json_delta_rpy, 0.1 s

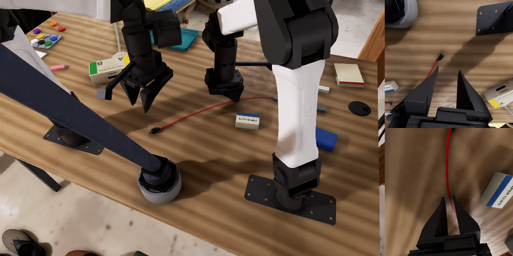R 339 -108 13, -6 0 -100, -85 -53 6, 19. L 148 111 106, -2 2 -100, 31 95 1, 45. Camera -222 -197 570, 57 25 -78, 33 -94 -6

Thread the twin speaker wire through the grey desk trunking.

{"right": {"position": {"x": -0.1, "y": 0.0, "z": 0.0}, "rotation": {"roll": -0.1, "pitch": -0.2, "yaw": 0.0}, "grip": 0.21}}
